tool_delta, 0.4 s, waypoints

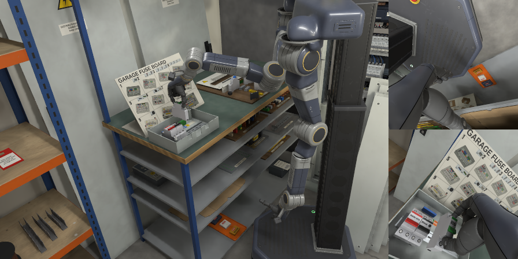R -129 584 1253, 1 100 0, -72 0 69, 26, tips 15 18 124, 15 72 125, 6 45 63, -10 43 56, -22 42 51. L 232 1104 1115, -59 38 72, -50 -87 5, 96, tips 15 12 123, 21 -106 124, 4 -106 125, -13 -107 122, -28 -104 102. Base. Camera 1616, -5 50 87, 99 10 0

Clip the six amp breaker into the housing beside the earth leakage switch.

R504499511500501500485t502516497i502484497m500500500r500500500l500500500 L500500500500500500500 B500500500
